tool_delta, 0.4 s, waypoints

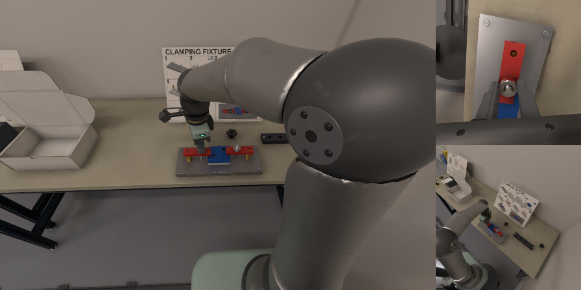R -59 455 398, 0 100 0, -29 0 96, 24. Camera 547, 0 75 66, 100 0 0

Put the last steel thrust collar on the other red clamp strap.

R500500509500500500491
